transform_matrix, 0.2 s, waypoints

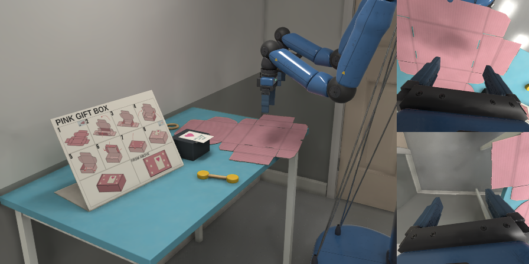R 499 -396 148, 0 0 -100, 0 100 0, 94. L 458 55 159, 0 0 -100, 0 100 0, 94. Base. Camera 95 1749 697, 34 -87 -35, -93 -36 -2
right matrix: -1.000 0.000 0.000 0.499 0.000 1.000 -0.001 -0.396 0.000 -0.001 -1.000 0.148; gripper: 0.094
left matrix: -1.000 -0.001 0.001 0.458 -0.001 1.000 -0.001 0.055 -0.001 -0.001 -1.000 0.159; gripper: 0.094
base: 0.000 0.000 0.000

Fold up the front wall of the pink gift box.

right matrix: -1.000 0.000 0.000 0.499 0.000 1.000 0.000 -0.397 0.000 0.000 -1.000 0.146
left matrix: -1.000 0.000 0.002 0.458 0.000 1.000 -0.001 0.055 -0.002 -0.001 -1.000 0.157
